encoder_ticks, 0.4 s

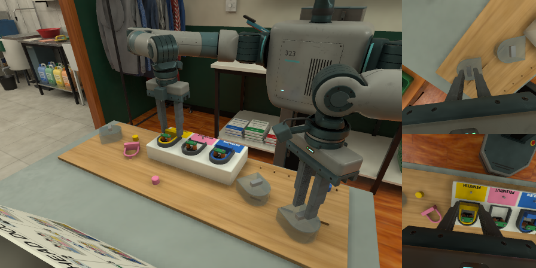R joints 98 60 -90 126 -83 93 -121, 480 -303 946, 0 0 -100, -12 99 0, 51. L joints 97 36 -92 111 -84 90 40, 558 146 935, 0 0 -100, -57 -82 0, 26. Torso joints 634. Camera 971 186 1327, -69 -52 -50, -59 81 -3
3166,2733,1021,3477,1109,3108,669,51,3153,2455,1000,3308,1091,3069,2508,26,634

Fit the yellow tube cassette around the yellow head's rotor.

3165,2735,1021,3480,1106,3106,668,61,3153,2455,1000,3308,1091,3069,2508,26,634
